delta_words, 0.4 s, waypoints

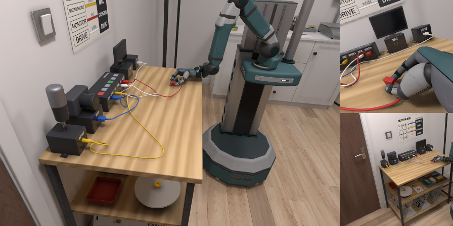R 46 512 1068, -58 44 -68, -80 -16 58, 3, tips 15 33 124, 16 58 125, 6 44 74. Base. Camera 525, 3 55 83, 100 -5 0

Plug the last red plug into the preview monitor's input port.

R right 0 cw 1 close 3t500505499i500495499m500500495 B500500500
